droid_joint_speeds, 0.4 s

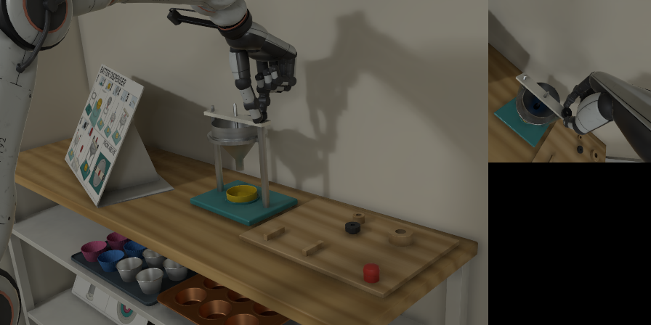R joints -37 22 75 -20 53 -5, 631 438 231, 1 0 -100, 86 51 1, 7, tips 12 46 177, 30 86 178, 9 63 99, -14 59 89, -30 57 80. Torso joints 490. Camera 171 -675 539, 33 88 -33, 92 -37 -8

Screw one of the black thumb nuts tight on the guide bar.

[0.00, 0.00, 0.00, 0.00, 0.00, 0.00, 0.92, -0.006, -0.046, 0.010, -0.014, 0.044, 0.012, 0.000, 0.000, 0.000, 0.000, 0.000, 0.000, 0.000, 0.000, 0.000, 0.000]
